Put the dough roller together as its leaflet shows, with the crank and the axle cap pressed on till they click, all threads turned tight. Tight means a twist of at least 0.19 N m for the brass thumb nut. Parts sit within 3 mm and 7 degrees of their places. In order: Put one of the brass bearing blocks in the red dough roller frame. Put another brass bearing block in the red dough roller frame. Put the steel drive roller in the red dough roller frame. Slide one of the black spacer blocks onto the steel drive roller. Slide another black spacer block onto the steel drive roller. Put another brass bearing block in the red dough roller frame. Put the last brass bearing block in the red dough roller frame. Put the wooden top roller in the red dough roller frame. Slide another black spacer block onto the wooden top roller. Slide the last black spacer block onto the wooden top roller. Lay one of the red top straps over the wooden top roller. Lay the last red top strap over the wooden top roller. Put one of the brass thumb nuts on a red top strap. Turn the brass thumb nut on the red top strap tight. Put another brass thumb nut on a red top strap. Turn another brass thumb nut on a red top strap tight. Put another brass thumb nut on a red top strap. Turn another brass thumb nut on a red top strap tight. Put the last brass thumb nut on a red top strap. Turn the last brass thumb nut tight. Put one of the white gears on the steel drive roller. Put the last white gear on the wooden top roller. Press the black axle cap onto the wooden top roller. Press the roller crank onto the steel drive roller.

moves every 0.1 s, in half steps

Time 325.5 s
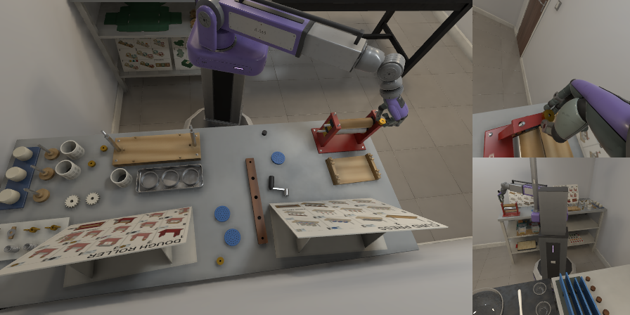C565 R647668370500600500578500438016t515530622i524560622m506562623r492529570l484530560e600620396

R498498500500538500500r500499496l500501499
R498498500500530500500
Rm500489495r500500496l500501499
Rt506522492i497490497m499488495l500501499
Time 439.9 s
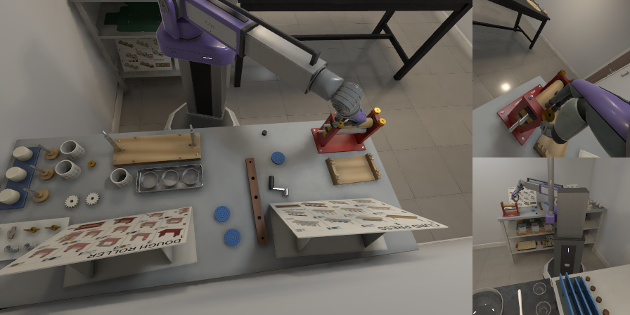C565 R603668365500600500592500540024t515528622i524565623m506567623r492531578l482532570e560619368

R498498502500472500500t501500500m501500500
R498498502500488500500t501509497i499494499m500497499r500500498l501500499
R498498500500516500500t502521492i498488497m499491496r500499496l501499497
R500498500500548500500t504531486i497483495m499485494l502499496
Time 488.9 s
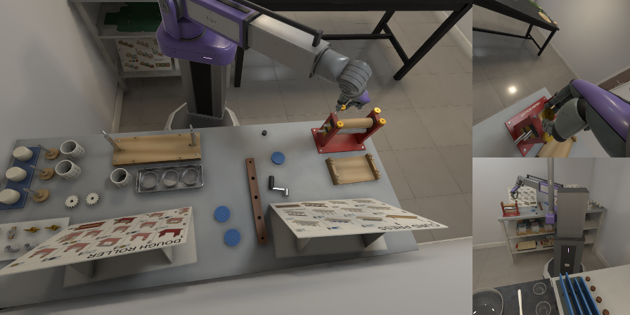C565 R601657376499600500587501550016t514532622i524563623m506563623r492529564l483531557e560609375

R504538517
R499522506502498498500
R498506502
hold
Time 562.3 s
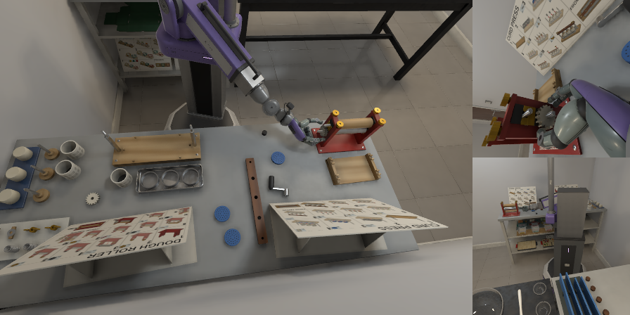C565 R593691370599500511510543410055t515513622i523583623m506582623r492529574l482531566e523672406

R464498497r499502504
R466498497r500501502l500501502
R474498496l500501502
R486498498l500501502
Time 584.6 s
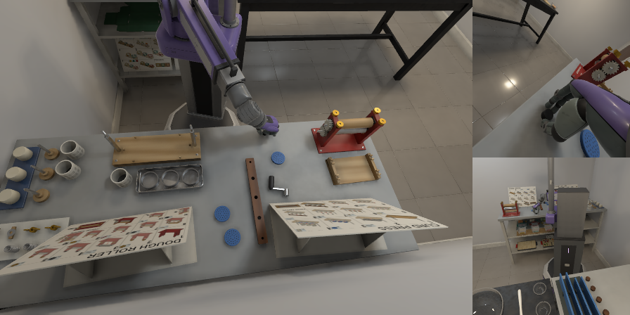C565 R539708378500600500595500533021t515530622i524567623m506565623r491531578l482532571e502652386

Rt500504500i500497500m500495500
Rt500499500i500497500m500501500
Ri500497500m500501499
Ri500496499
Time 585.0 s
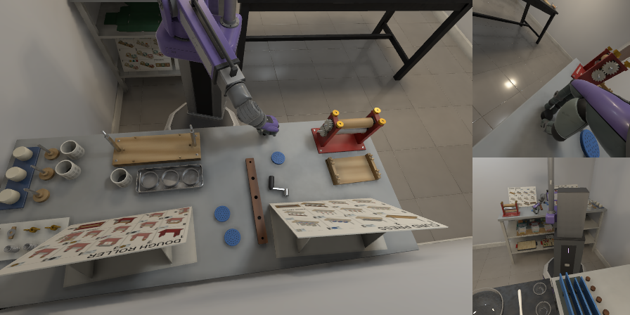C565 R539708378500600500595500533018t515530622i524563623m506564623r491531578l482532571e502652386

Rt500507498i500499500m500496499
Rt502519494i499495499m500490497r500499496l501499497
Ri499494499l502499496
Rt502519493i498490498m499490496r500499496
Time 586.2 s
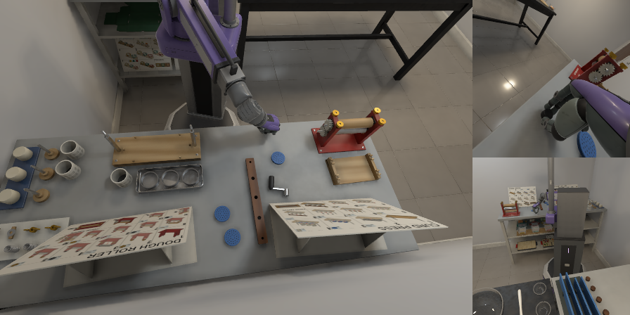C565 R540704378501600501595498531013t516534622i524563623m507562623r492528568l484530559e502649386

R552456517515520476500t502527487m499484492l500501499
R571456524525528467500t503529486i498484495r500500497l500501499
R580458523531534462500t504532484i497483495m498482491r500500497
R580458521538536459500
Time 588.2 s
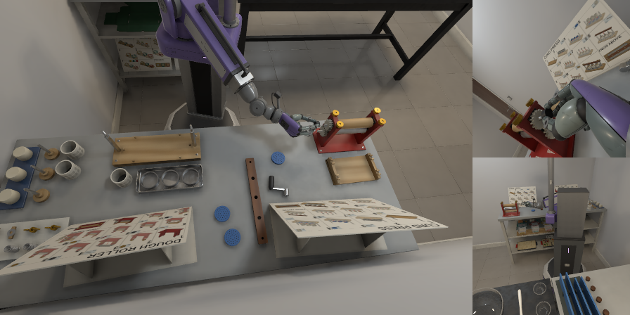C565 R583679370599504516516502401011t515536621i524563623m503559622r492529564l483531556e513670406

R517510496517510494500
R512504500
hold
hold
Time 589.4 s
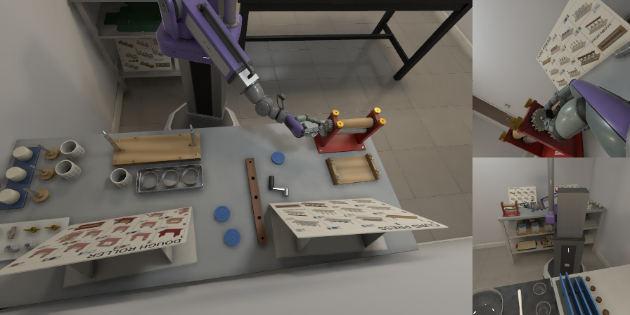C565 R588680370599496511511509401011t511535621i523561622m502560622r492529564l483531556e519673408

R506498501i497481494m504483491
R506498501500500498500t505528486i497478492m505484491
R506498501m502486492
R504498503t502521490i496480493m500495498l501500500
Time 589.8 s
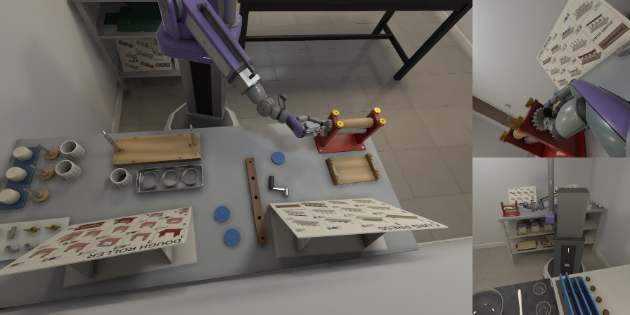C565 R589680370599495511511509401006t511536621i526563623m503552619r492529564l483531556e520673408

Rt505522490i495480493m502498500
Rt507525488i494478492m502496499
Rt507528486i495475491m501495498
Rm501496498
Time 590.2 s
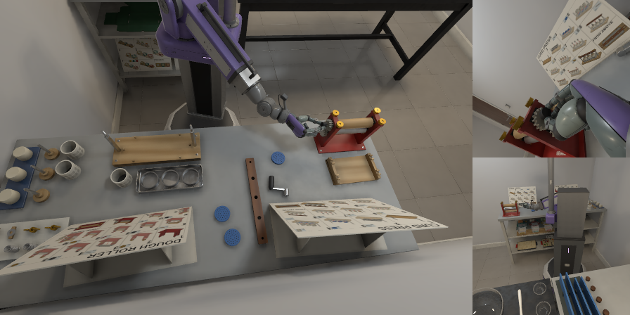C565 R590680370599495511511509401005t511538620i520564623m506551619r492529564l483531556e520673408

Rt508527487i499474491m500499500
R500498500t506523487i501491497m499489494
R502498500t501492504i502512503m500505503r499500506l500500508
Rt501494505i499510503m499501503r499502514l499501515
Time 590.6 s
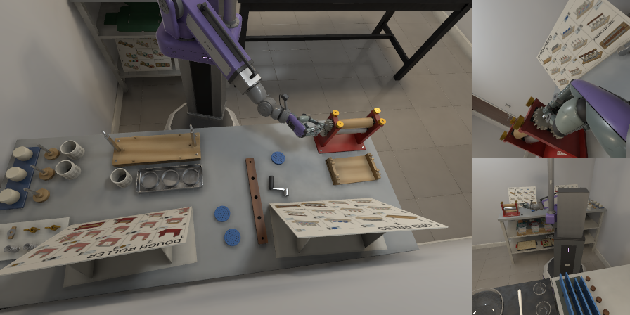C565 R590680370599495511511509401000t515546618i524553621m508555621r492529566l483531558e521673408

Rt500497504i500503501m499499502
Ri500501500m500496500
Rt500502500i500498499m500496500
Rt500500499i500497499m499500500
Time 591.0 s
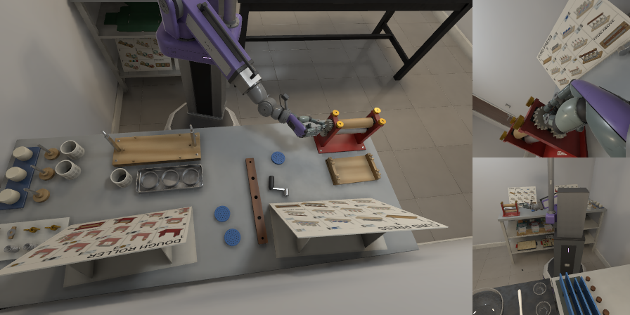C565 R590680370599495511511509401000t515542622i524558622m507554623r491531578l482532570e521673408

Ri500501501
Ri500503501m500500499
Rt500499501i500502501
Rt500498501i500498500
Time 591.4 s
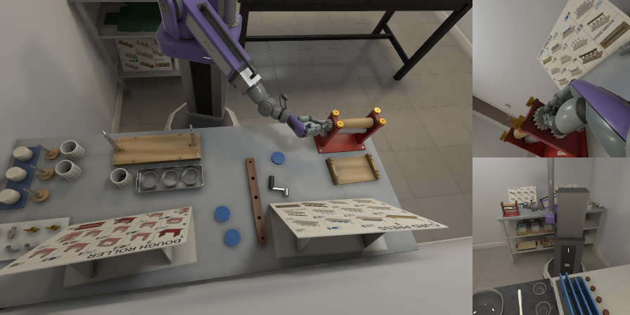C565 R591680370599495511511509401000t515542622i524559622m506554623r491531578l482532570e521673408

Ri500495499
Ri500495499
Ri500495499
Rt501513495i499495499m499494498r500500498l501500499
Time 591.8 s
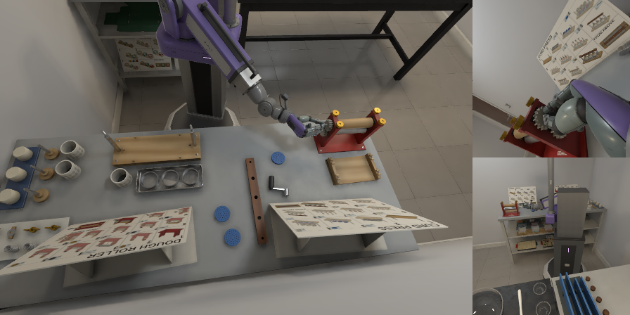C565 R590680370599495511511509401000t515540622i524553621m506554623r491531578l482532570e521673408

Rt503526487i497490496m499487494r500499496l501499497
Rt505530482i496487495m499484491l502499496
Rt503521489i498491497m498488494r500499496l502499496
Rt503515492i499493497m498491495r500499496l502500496
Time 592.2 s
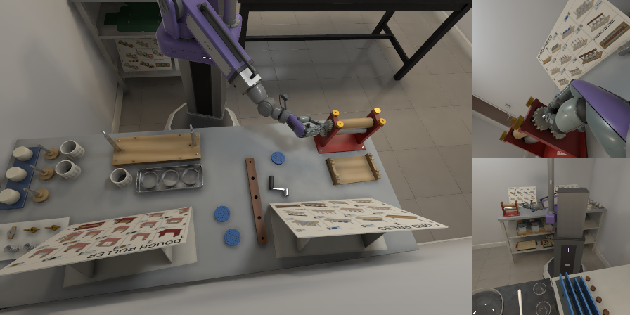C565 R590680370599495511511509401000t514546620i522552620m505551622r492530575l483531566e521673408

Rt503512494i500495498m500494497l501500497
R484498498t503507496i500499499m501497498l501500499
R466498497t501492500i501510502m501510500r500501502l500500502
R454492496496498499500t501478502i501516503m501517501r500501503
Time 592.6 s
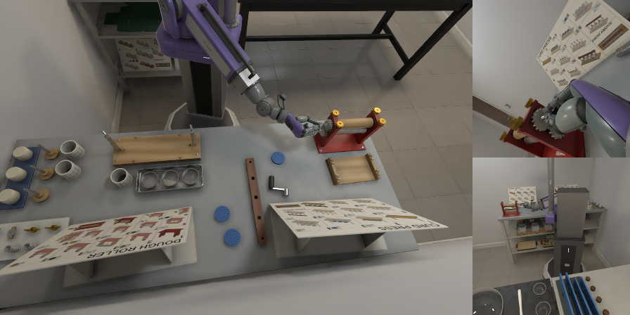C565 R587680370599495511511509401000t515545620i523555621m505554622r492530573l484531564e518673408

R452482497492494501500t500475502i501517502m501520501r500501503l499502505
R467462508483484506500i500515500m500515500r499501503l499502505
R489442519472474510500i500509500
R508432529461464517500m500503500
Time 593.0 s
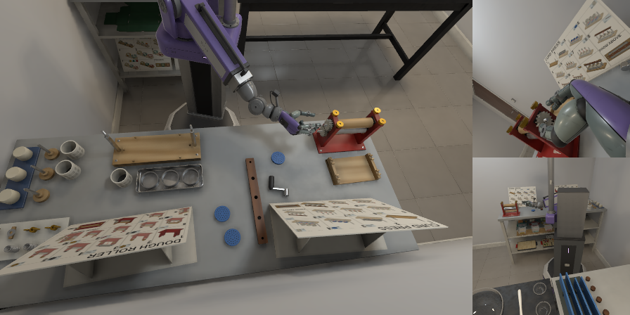C565 R581673372598501521521498402039t515521622i524575624m506575622r491531578l482532569e511667406

R515432538457458522500i500500499l500500502
R509442538454458530500
R500456530454460538500
R485470518457466547500
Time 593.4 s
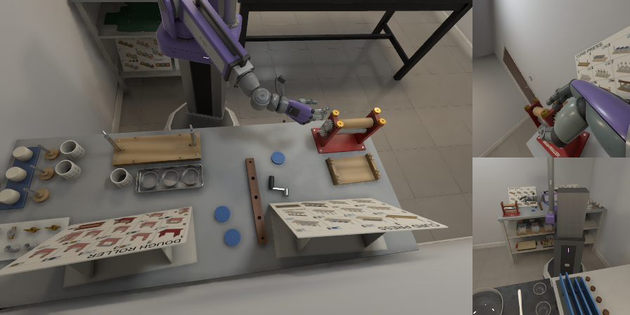C565 R583663380584532543551477417040t515520622i524575623m506575623r491532578l482532570e510651399

R471482502459472551500
R454488484460480557500
R440492468462490559500
R424490451463500562500
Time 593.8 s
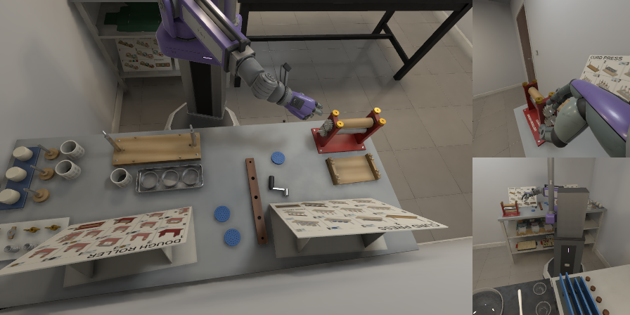C565 R575662378561568541570480431040t515520622i524575623m506575623r491532578l482532570e509632395

R411484439465508562500
R405474430468516560500
R401464428468520556500
R406460435473522549500
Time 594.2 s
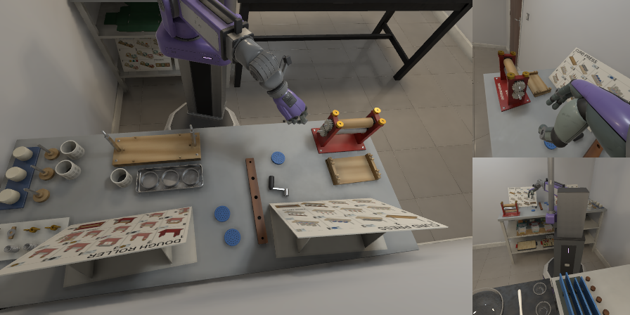C565 R553658363523596516569496428040t515520622i524575623m506575623r491532578l482532570e505615393

R416460446476522539500
R435466459482518530500
R449470471485514522500
R468480482490510513500
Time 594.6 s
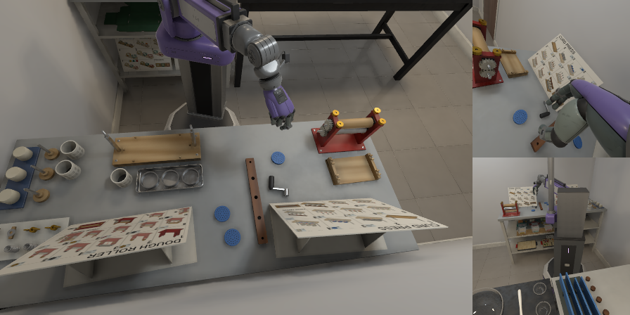C565 R538651353502600502559500419040t515520622i524575623m506575623r491532578l482532570e503606393

hold
hold
hold
hold
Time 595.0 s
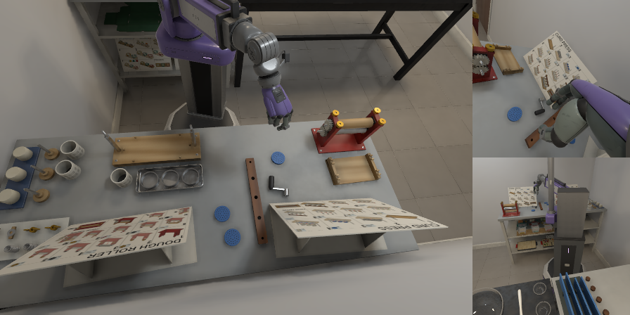C565 R536650352500600500557500418040t515520622i524575623m506575623r491532578l482532570e503606393

R498498502
hold
B500500503
B500501509
B500503517
B499504525
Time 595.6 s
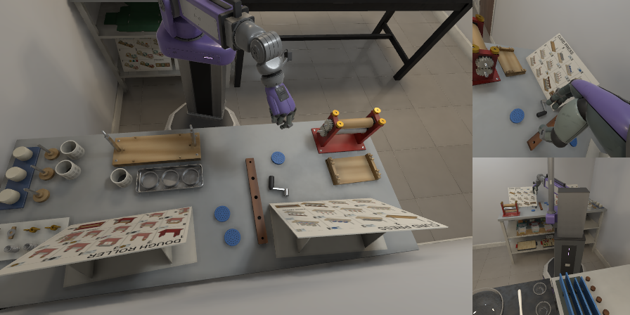C565 R540650354500600500559500419040t515520622i524575623m506575623r491532578l482532570e506605395

B499505533
B499506540
B499507548
B498508555
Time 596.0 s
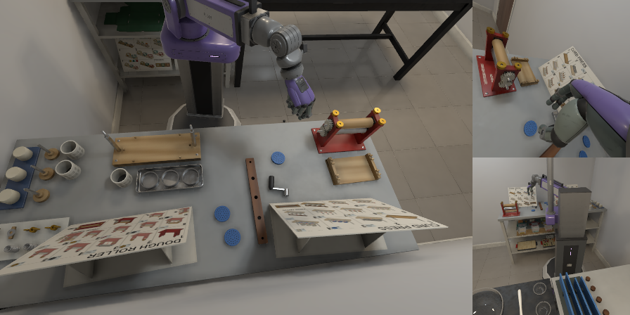C565 R558650366500600500568500427040t515520622i524575623m506575623r491532578l482532570e519605402

B498509561
B498510567
B498511571
B498512576
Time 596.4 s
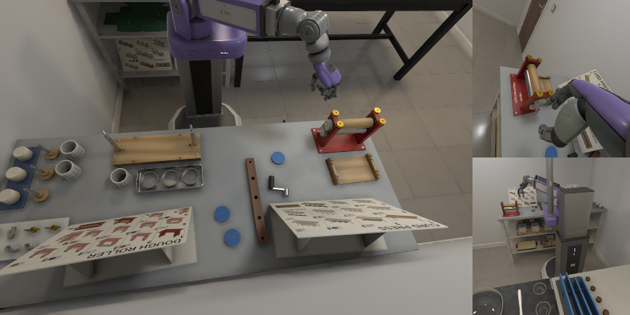C565 R583650389500600500581500441040t515520622i524575623m506575623r491532578l482532570e539605417

B498512580
B497512581
B497512583
B497512585
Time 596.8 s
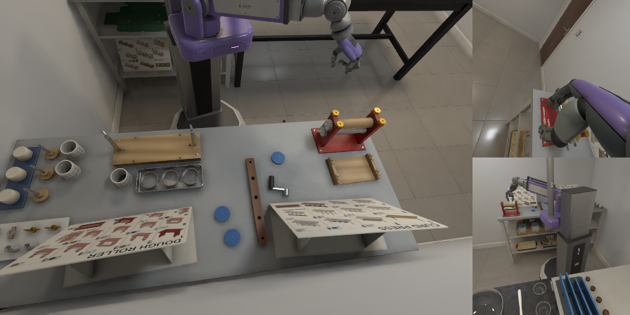C565 R608650424500600500593500462040t515520622i524575623m506575623r491532578l482532570e558605440

B497513585
B498513584
B498512584
B497512582
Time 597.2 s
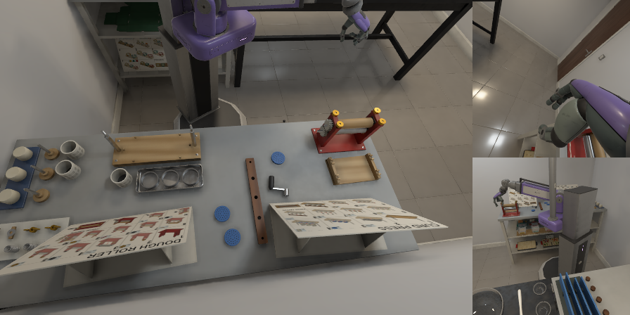C565 R625650465500600500599500486040t515520622i524575623m506575623r491532578l482532570e572605469

B497512578
B498511574
B498510570
B498510564
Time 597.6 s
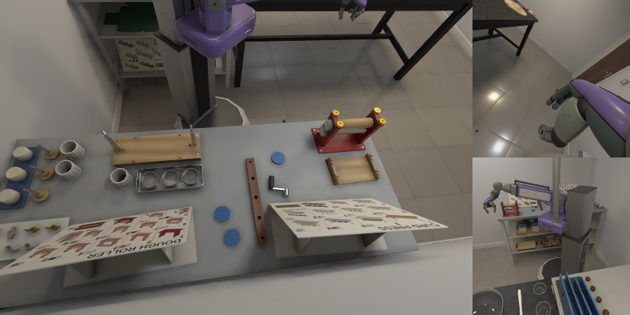C565 R630650505500600500600500509040t515520622i524575623m506575623r491532578l482532570e578605496

B498509558
B499508552
B499506544
B499505537
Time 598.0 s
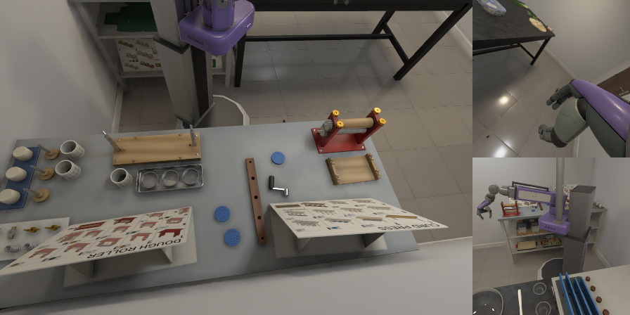C565 R629650533500600500597500524040t515520622i524575623m506575623r491532578l482532570e579605516

B499504530
B499504522
B500502514
B500501506
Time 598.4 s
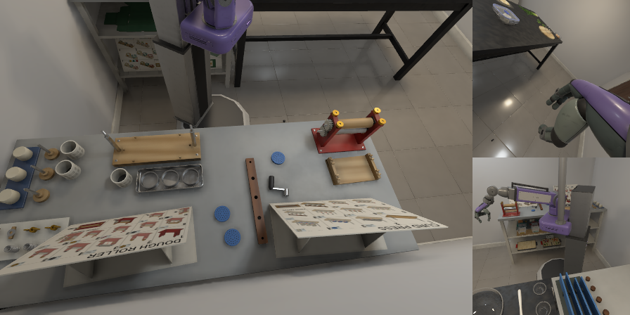C565 R627650545500600500595500531040t515520622i524575623m506575623r491532578l482532570e578605525

hold
hold
hold
hold
R498500498
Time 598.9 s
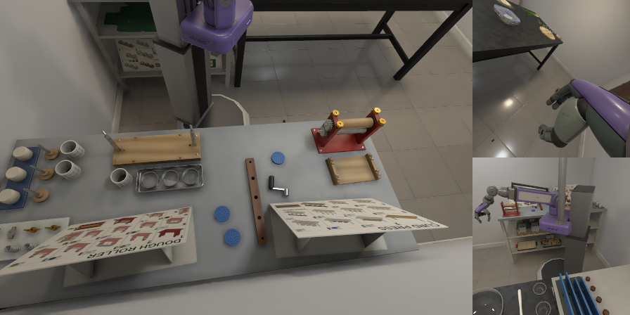C565 R627650545500600500595500531040t515520622i524575623m506575623r491532578l482532570e578605526

R498504498
R498510498e500512502
R498518498e502522502
R498526498e500528500
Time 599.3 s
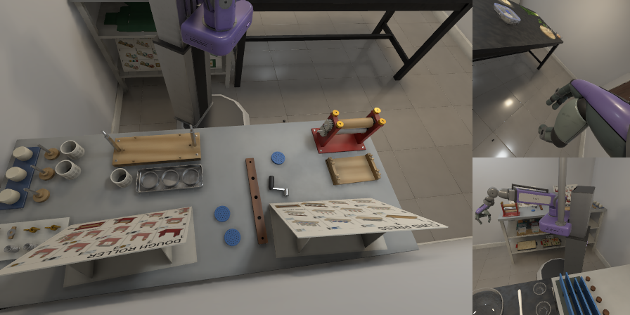C565 R627653545500600500595500531040t515520622i524575623m506575623r491532578l482532570e578608525

R498530500e500532502
R498536500e502540502
R498542498e500544502
R498550498e502552500
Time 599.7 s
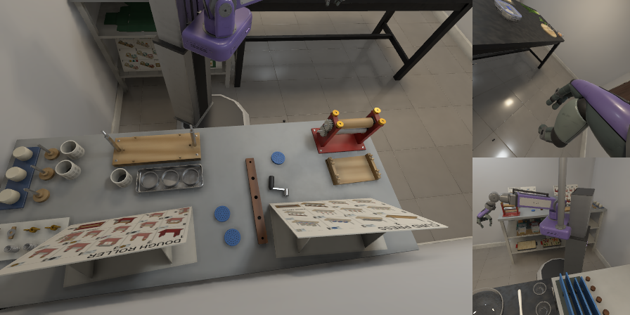C565 R627662545500600500595500531040t515520622i524575623m506575623r491532578l482532570e578616525

R500556498e500554500
R500550498e502552502
R498546498e500548500
R498544498e500546502
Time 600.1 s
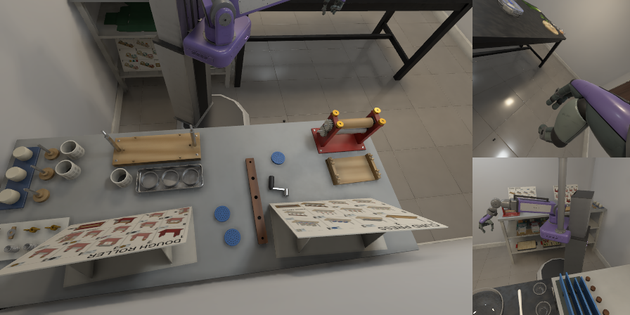C565 R627673545500600500595500531040t515520622i524575623m506575623r491532578l482532570e578627525

R498540500e500542502
R498544500e500546502
R498544498e500546500
R498542498e500544500
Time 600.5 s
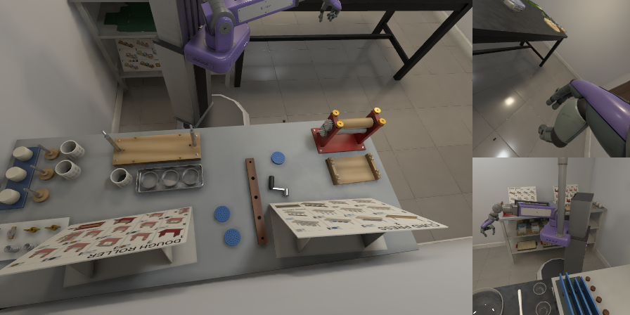C565 R627682545500600500595500531040t515520622i524575623m506575623r491532578l482532570e578636525

R500542498e502544500
R500544498e502546502
R498542498e500544500
R498542500e500544502
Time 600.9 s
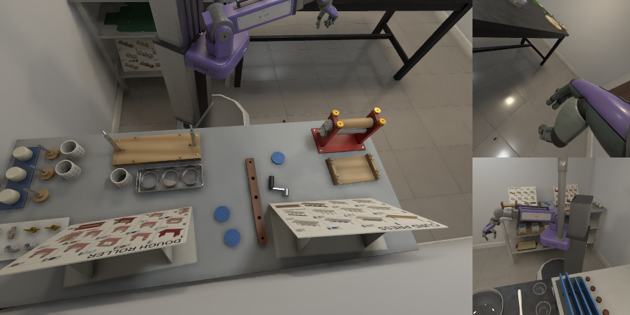C565 R627692545500600500595500531040t515520622i524575623m506575623r491532578l482532570e578646525

R498538500e500540502
R498542498e500544500
R498542498e500544500
R498542498e500544500
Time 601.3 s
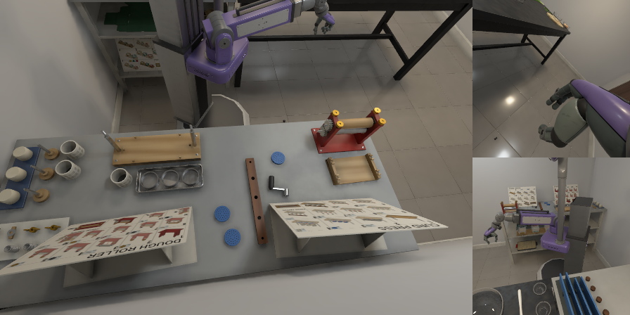C565 R627700545500600500595500531040t515520622i524575623m506575623r491532578l482532570e578655525

R500542500e502544502
R500542498e502544502
R498540498e500542500
R498542498e500544500
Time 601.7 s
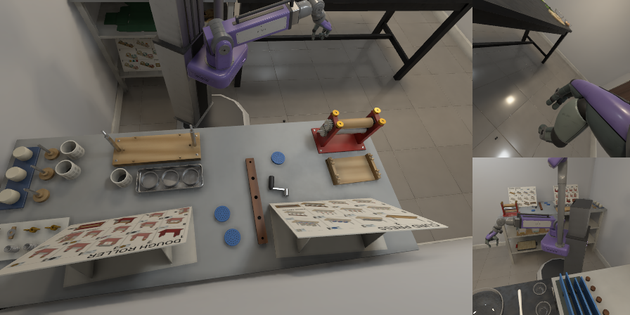C565 R627710545500600500595500531040t515520622i524575623m506575623r491532578l482532570e578664525

R498542500e500544502
R498542500e500544502
R498540498e500542500
R500538498e502540500
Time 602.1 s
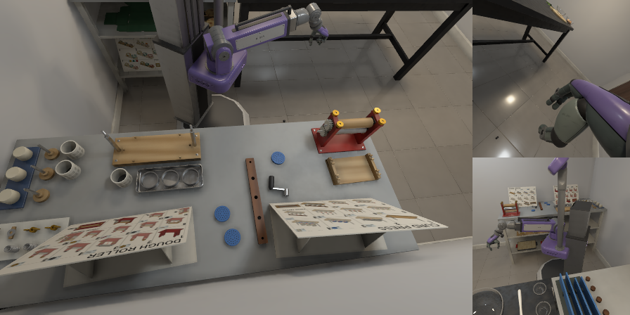C565 R627719545500600500595500531040t515520622i524575623m506575623r491532578l482532570e578673525

R500536498e502538502
R498536500e500538502
R498536500e500540502
R498538500e500542500
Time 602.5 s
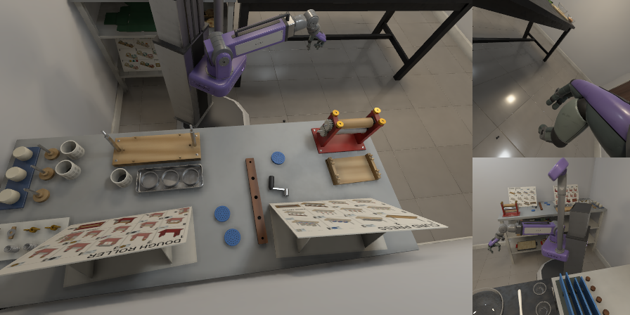C565 R627726545500600500595500531040t515520622i524575623m506575623r491532578l482532570e578681526

R498546498e500548500
R498546498e500548502
R500544498e502546500
R500542500e502544500
